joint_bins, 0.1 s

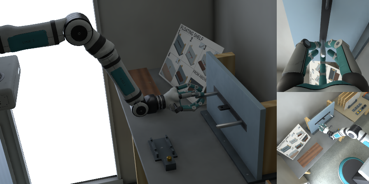R joints -3 80 77 3 -67 -133, 861 32 170, 100 0 -1, -1 74 -67, 29, tips 0 -22 147, 22 -7 146, 13 18 146, -13 19 147, -21 -7 146. Torso joints 899. Base. Camera 401 -1422 1002, 13 88 -46, 98 -19 -9

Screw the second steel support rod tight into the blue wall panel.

128 127 129 128 129 121 47 128 128 128 128 128 128 128 128 128 128 128 128 128 128 128 128 128 128 128
